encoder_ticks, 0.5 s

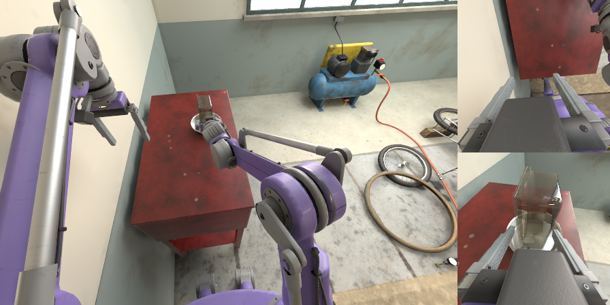R joints -16 26 119 -22 24 26, 672 -2 83, 86 11 -50, 10 -99 -4, 79. L joints 5 2 66 1 82 -5, 408 211 289, 0 0 -100, 0 -100 0, 80. Torso joints 279. Camera 32 -11 676, 60 -9 -80, -15 -99 0
1862,2340,3399,1794,2318,2340,79,2103,2070,2802,2056,2979,1992,80,279

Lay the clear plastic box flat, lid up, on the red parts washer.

1864,2339,3399,1807,2316,2324,19,2103,2070,2802,2056,2979,1991,80,279
